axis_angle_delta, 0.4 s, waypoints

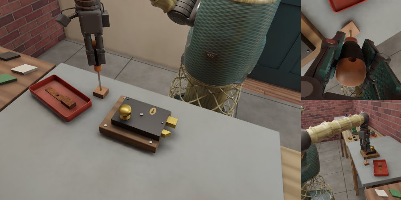R 683 -255 160, -1 4 -100, -71 -70 -2, 30. Camera 1107 143 540, -65 -30 -70, -49 87 8

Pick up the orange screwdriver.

position: -0.2 0.3 3.6; rotation: -0.93 -0.36 0.07 0.7; gripper: 0.0
